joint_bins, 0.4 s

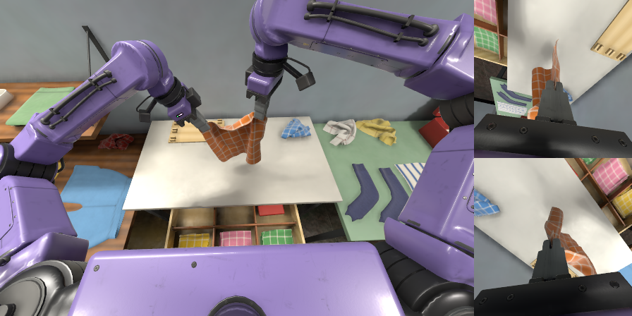R joints 126 30 78 97 -21 -114 44, 455 -78 440, 0 0 -100, -84 54 0, 3. L joints 86 48 115 113 -45 -105 21, 456 87 394, 9 -41 -91, 98 20 0, 2. Torso joints 790. Base. Camera 119 -2 749, 53 -2 -85, -3 -100 0

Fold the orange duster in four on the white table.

106 126 142 127 113 123 86 14 148 120 110 114 155 82 134 0 128 128 128 128
